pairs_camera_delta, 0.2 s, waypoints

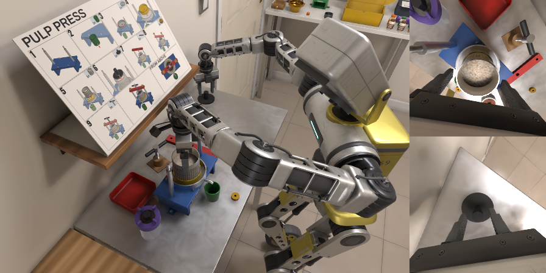R 7 -218 1414, 2 71 70, 95 -24 22, 51. L -63 62 955, 1 71 71, -7 -71 71, 107. Base. Camera 894, -1 -71 -71

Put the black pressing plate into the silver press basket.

R: position x=+0 y=+7 z=+7 | L: position x=+0 y=-9 z=-9 rotation rx=+0.0 ry=+0.1 rz=+0.0 | base forward=+0 left=+0 turn_left=+0.0
